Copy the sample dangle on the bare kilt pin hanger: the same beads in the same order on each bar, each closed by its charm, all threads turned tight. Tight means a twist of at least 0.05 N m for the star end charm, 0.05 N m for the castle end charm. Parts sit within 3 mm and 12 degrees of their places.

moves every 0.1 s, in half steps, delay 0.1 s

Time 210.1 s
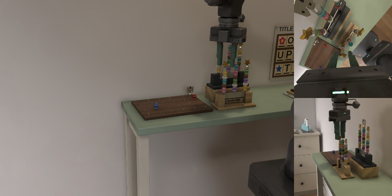C518 R567563531500600500588500453034e598463454

R500498500500394500466
R501498498500434500500
R501500498500478500500
hold
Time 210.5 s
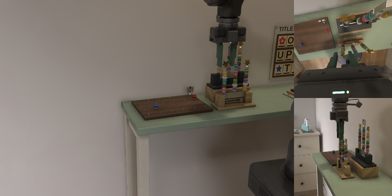C518 R566563531500600500597500522033e597463454

hold
hold
hold
hold
R500500500500546500500
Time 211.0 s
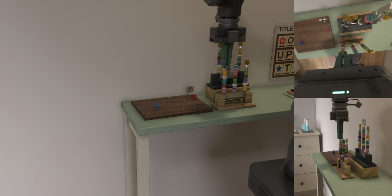C518 R566563531500600500597500523004e597463454

R500500500500594500500
R501500498500610500500
R503500499502610501500
R503500499500610500500
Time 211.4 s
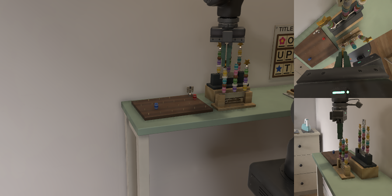C518 R566563531500600500591500458004e597463454

R503500499500610500500
R503502499500610500500
R503502499500612500500
R503502499500612500500
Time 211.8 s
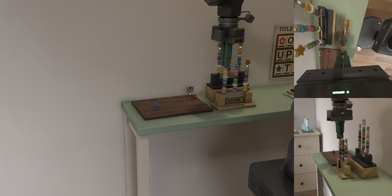C518 R566562531500600500529500404004e598462454

R503502499500610500500
R503502499500610500500
R503502499497612501500
R503500499497612501500
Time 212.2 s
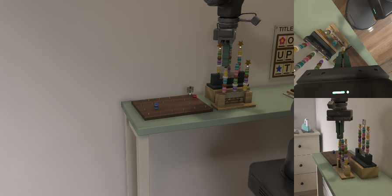C518 R566563531500600501447501415004e598463454

R503500499498610499500
R501500498500610500500
R501500498500610500500
R501498498498612499500
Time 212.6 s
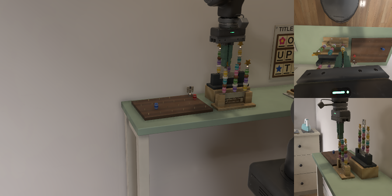C518 R566563531500600501404500473004e598463454

R501498498498612499500
R501498498500612500500
R499498497500610500500
R499498497500602500500
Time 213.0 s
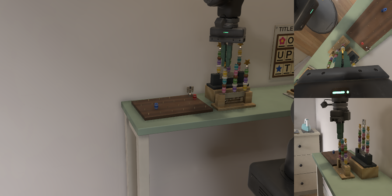C518 R566563531500600500416500554004e597463454

R501498498500590500500
R501500498500568500500
R501500498500546500500
R501500498500526500500
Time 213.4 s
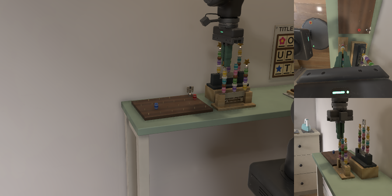C518 R566563531500600500466500594004e597463454

hold
hold
R501500498500504500516
hold
hold
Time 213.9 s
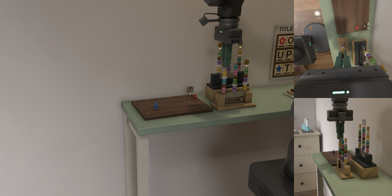C518 R566563531500600500476500597004e597463454

hold
R500498500
hold
hold
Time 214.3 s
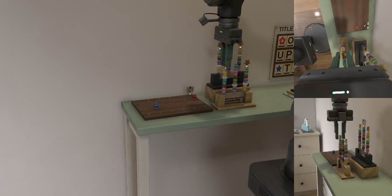C518 R566563531500600500477500597020e597463454

hold
R501482498
R501460498
R501430498
R499410502
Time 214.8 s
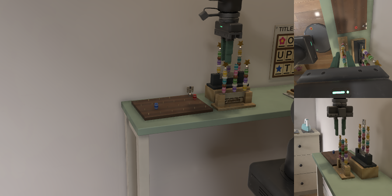C518 R566557531500600500477500597020e599462452

R483410513
R465430529498494499500
R448480546499470497500
R440528556501442498517
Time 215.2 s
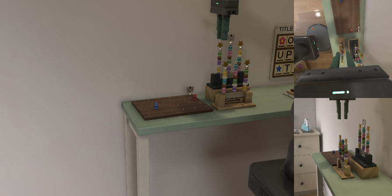C518 R559540537501600500468500595020e597463454

R441560554502430497500
R447572548502430497500
R454582540504430498500
R460588534504428500500
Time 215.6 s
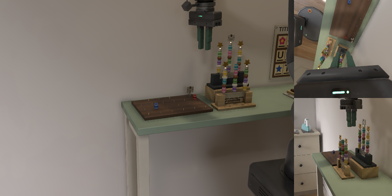C518 R547555548503600502424501565037e585467468

R468590528503428499500
R474594525505430499500
R480592519504430500500
R487584511504428500500
